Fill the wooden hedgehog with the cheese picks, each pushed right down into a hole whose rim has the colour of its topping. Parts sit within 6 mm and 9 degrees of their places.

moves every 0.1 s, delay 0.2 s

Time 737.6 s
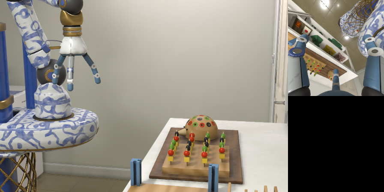C512 R446560592499600500501500600142t500418647i571541647m429541647e387485646

hold
R500497500
R500490500e500491500
R500482500e500482500
R500477500e500478500
R500476500e500479500
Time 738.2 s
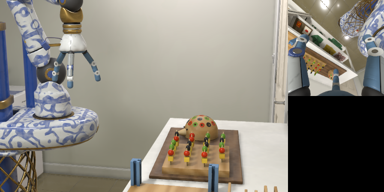C512 R446556592500600500501500600142t500418647i571541647m429541647e387481647

R500479500e500480500
R500485500e501480500
R500494500e501487500
hold
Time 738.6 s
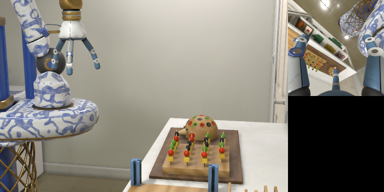C512 R446547592500600500501500600142t500418647i571541647m429541647e386474647

hold
hold
hold
R500499500
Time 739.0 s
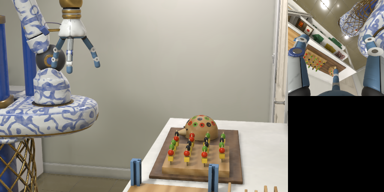C512 R446547592499600500501500600142t500418647i571541647m429541647e387471647

B504502498
B512506493
B520510488
B527514485
B534517481
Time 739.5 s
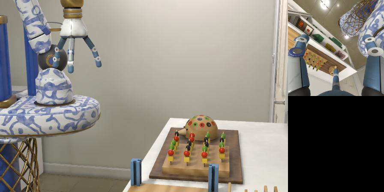C512 R449546593500600500502500600142t500418647i571541647m429541647e389471648

B540519478
B544521475
B546522474
B547523473
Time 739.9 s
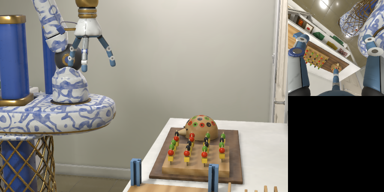C512 R460546598500600500508500600142t500418647i571541647m429541647e402471655

B546523474
B545522475
B541520477
B535517480
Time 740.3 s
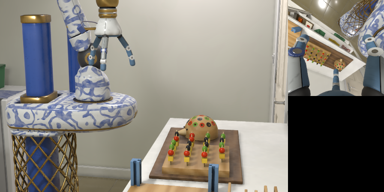C512 R476546603500600500516500599142t500418647i571541647m429541647e423471665

B529514483
B522511488
B515507492
hold
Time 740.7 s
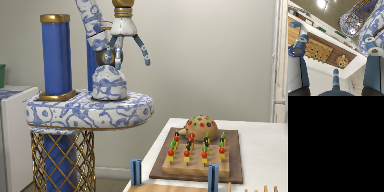C512 R487546606499600500522500598142t500418647i571541647m429541647e439471671

hold
hold
hold
hold
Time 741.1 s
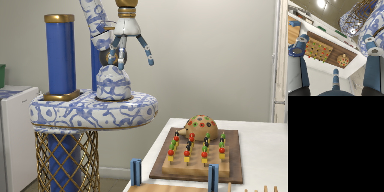C512 R489546606500600500523500597142t500418647i571541647m429541647e443471672

hold
hold
R501500500t500505500i496498500m504498500
R503500500500501500500t500510500i491495500m509495500
R512500498499504500500t500511500i490494500m510494500
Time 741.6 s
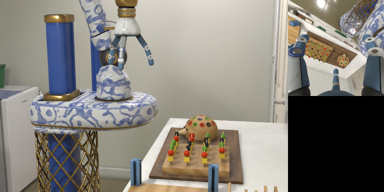C512 R489546606500600500523500597142t500418647i571541647m429541647e443471672

R523501496497507501500t500510500i491495500m509495500
R530503493496511502500t500507500i491495500m509495500
R532505491496514502500t500506500i491495500m509495500
R531506489496517503500t500505500i491495500m509495500
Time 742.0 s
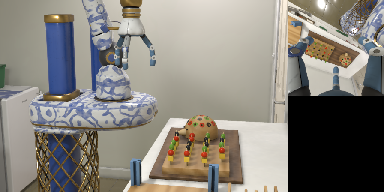C512 R496547605498600497530503595120t500432647i559534647m441534647e452468671

R529507488497517503500t500506500i491495500m509495500
R527507487497517502500t500507500i491494500m509494500
R525508487497518502500t500508500i491494500m509494500
R522508487498518502500t500508500i490494500m510494500
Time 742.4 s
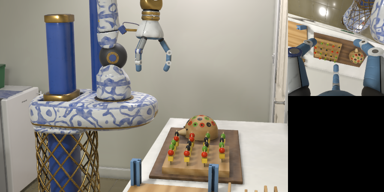C512 R508549600493600494550509586101t500438647i549529647m451529647e470466671

R521509487499518501500t500508500i490494500m510494500
R519509486499518500500t500508500i489494500m511494500
R518509485499518499500t500508500i489494500m511494500
R517510486499518499500t500511500i489494500m511494500
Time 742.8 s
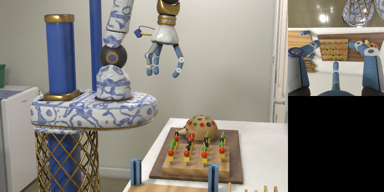C512 R518553594488599493571513569077t500448647i538522647m462522647e494468670

R517511485499518499500t500512499i488494499m512494499
R516511485500518498500t500513499i494497499m506497499
R515511484500518497500t500513500i495497500m505497500
R515512484500518497500t500512500
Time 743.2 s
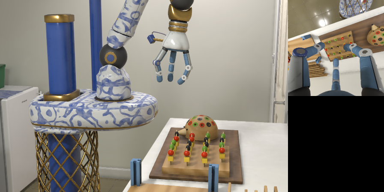C512 R527558587487599496589513544045t500462647i524514647m476514647e512476664

R515513484500518497500t500502499i494496498m506496498
R513513484500518497500t500512495i481489491m519489491
R512513483500518497500t500502500i498499499m502499499
R512513483501517497500t500510497i492495496m508495496e516519483
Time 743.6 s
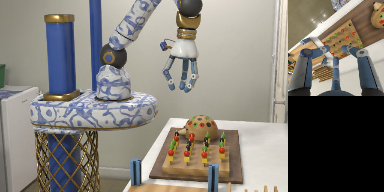C512 R533563581490599500597510522032t500474646i520512647m480512647e519482658

R512514482501517496500t500498502i510506504m490506504
R512516481500518496500t500498502
R511516481501518496500
R510517481501518496500t500498501
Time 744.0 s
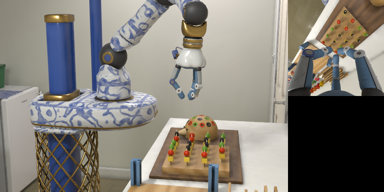C512 R539570572495600503600505492019t500480645i514508644m486508644e526492648

R509519480501518496500
R509520480501517496500
R508521479501517495500
R507524479501517495500
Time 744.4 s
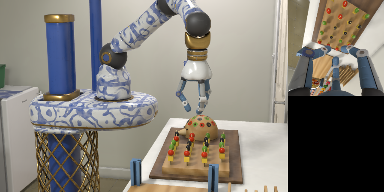C512 R543579564502600506594501465030t500477646i520512646m480512646e528501638

R506525480501516496500
R505524484501514497500
R503522489501511497500
R501517494501506498500
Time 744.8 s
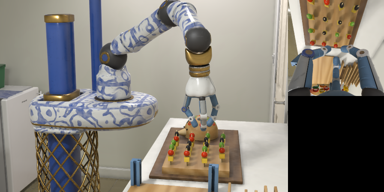C512 R547589555509599507582497443030t500477646i520512646m480512646e528510629

R500512497
R500507500500501500500e504506500
R500504500
R501502500
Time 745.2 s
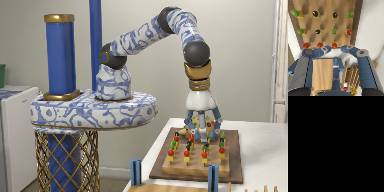C512 R547596553511599508577496437030t500477646i520512646m480512646e528514627

hold
hold
R499504501500499500500
R499511501
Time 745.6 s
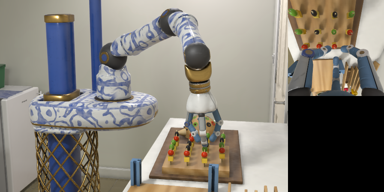C512 R547597553511599508577496436030t500477646i520512646m480512646e529515627

R500519500500499500500
R501524500499499500500
R501521500
R500516500
